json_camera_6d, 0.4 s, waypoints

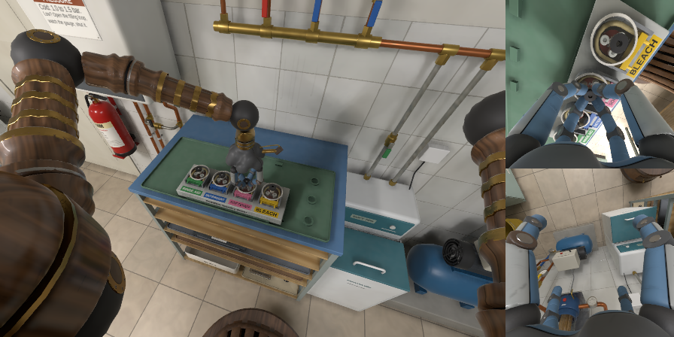R 821 182 438, 0 66 75, -25 -73 64, 195, tips 0 -110 179, 109 0 179, 0 109 179, -109 0 179. L -23 43 786, 0 66 75, 77 48 -42, 17, tips 0 20 177, 18 -1 179, 0 -17 178, -19 0 178. Base. Camera 710, 0 -66 -75
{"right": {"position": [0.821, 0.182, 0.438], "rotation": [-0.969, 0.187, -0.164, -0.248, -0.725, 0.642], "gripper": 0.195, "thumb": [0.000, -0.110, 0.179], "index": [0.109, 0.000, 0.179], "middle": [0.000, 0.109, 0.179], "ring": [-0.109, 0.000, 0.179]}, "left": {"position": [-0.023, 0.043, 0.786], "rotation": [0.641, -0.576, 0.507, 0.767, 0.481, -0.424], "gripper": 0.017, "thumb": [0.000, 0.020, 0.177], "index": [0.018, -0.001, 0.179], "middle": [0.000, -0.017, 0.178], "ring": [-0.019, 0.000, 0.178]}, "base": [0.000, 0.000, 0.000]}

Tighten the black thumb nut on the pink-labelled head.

{"right": {"position": [0.821, 0.182, 0.438], "rotation": [-0.969, 0.187, -0.164, -0.248, -0.725, 0.642], "gripper": 0.195, "thumb": [0.000, -0.110, 0.179], "index": [0.109, 0.000, 0.179], "middle": [0.000, 0.109, 0.179], "ring": [-0.109, 0.000, 0.179]}, "left": {"position": [-0.023, 0.045, 0.785], "rotation": [0.996, -0.071, 0.059, 0.092, 0.749, -0.657], "gripper": 0.003, "thumb": [0.000, 0.005, 0.168], "index": [-0.009, 0.000, 0.162], "middle": [0.000, 0.008, 0.162], "ring": [0.004, 0.000, 0.163]}, "base": [0.000, 0.000, 0.000]}
